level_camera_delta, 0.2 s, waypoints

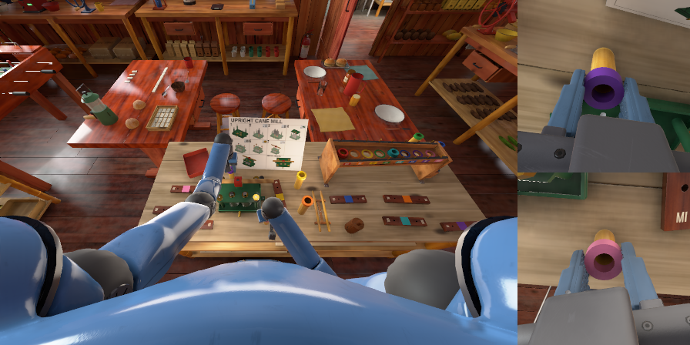R 39 792 256, -4 99 16, 97 0 25, 36. L -156 789 524, 0 100 -1, 100 0 0, 38. Base. Head 0 57. Camera 1674, 0 84 54, 100 0 0

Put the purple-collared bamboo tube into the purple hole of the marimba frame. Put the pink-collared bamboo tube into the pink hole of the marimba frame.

R500500499500500500491 L500500500500500500490 B500500500
